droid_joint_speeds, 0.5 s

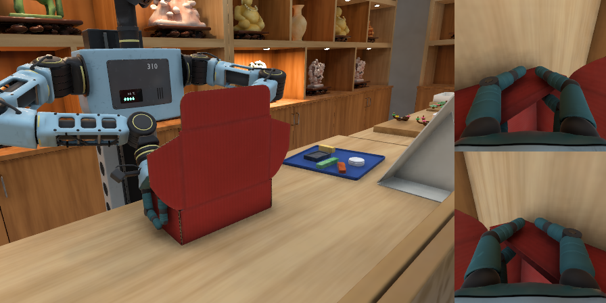R joints 71 43 -94 119 -154 81 81, 516 -133 37, 68 -8 -73, -74 -9 -67, 14, tips 18 -15 132, 19 14 131, -19 15 131, -19 -14 131. L joints 77 37 -97 116 -145 83 85, 516 107 45, 63 10 -77, 78 -5 63, 12, tips 19 15 131, 19 -14 131, -19 -12 131, -19 15 131. Torso joints 613. Base. Camera 1047 -364 342, -77 57 -28, 60 80 -4

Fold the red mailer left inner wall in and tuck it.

[0.00, 0.00, 0.00, 0.00, 0.00, 0.00, 0.00, 0.89, 0.000, 0.002, -0.001, 0.000, 0.000, 0.000, 0.000, 0.000, 0.000, 0.000, 0.000, 0.000, -0.03, -0.08, -0.14, -0.04, -0.21, 0.12, 0.01, 0.89, 0.000, 0.000, 0.000, 0.000, 0.000, 0.000, 0.000, -0.005, 0.000, 0.000, 0.000, 0.000, 0.000, 0.000, 0.000, 0.000]
